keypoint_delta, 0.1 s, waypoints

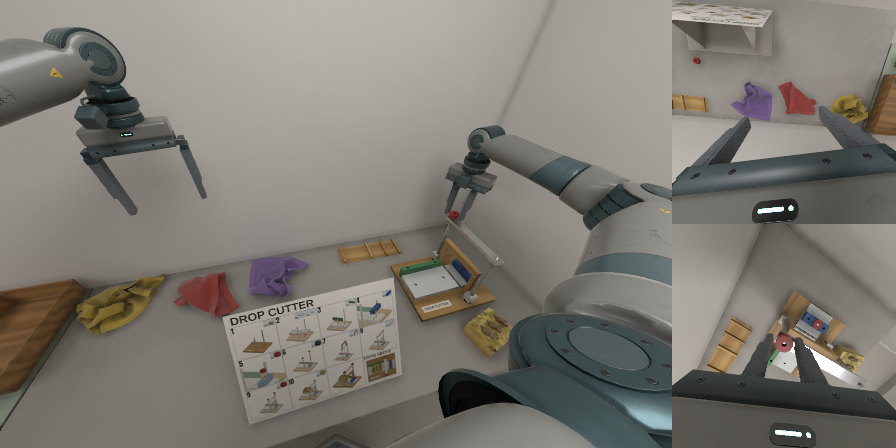R 421 484 631, 0 100 -1, 62 -1 -78, 40. L -380 286 423, 0 100 0, -89 0 -46, 128. Base. Camera 1571, 0 65 76, 100 0 0

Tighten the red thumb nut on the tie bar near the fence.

R500499500478500444522500556 L500500500500500500500500500 B499500500
